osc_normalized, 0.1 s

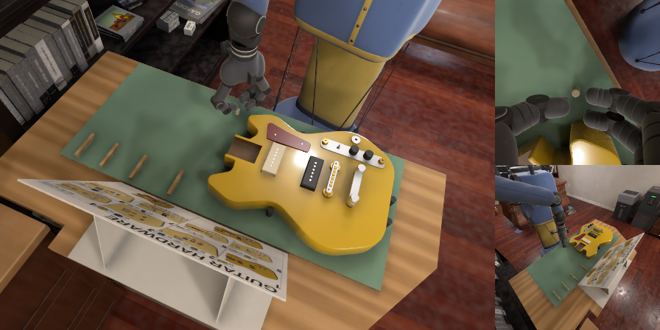R 644 -68 43, 0 1 -100, -91 42 0, 16, tips 0 -20 158, 15 19 161, -15 19 160. Base. Camera 1154 244 716, -47 -24 -85, -56 82 8

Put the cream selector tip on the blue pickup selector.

[0.002, -0.003, -0.038, -0.009, -0.002, 0.000, 0.79, 0.000, 0.000, 0.000, 0.000, 0.000, 0.000, 0.000, 0.000, 0.000, 0.000, 0.000, 0.000]
